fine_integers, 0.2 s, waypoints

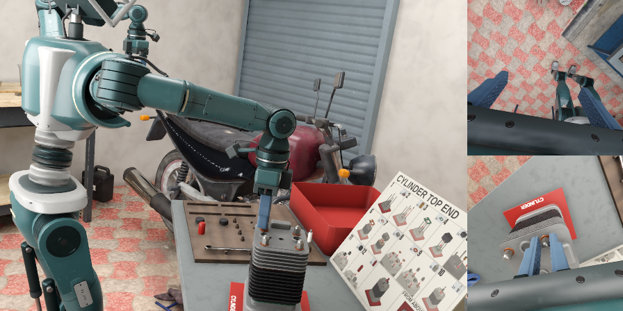R 235 -612 205, 0 -1 -100, 71 71 0, 15. L 356 348 370, 0 0 -100, 0 -100 0, 110. Base. Camera -396 -1345 592, 57 78 -26, 82 -56 12
23512,-61186,20474,11991,29008,-81,1534,35637,34827,37027,31415,26,-1,11000,0,0,0

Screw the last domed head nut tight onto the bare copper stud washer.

23353,-61349,20474,4751,31016,-69,2723,35620,34819,37069,31415,26,4,11000,-6,-8,0
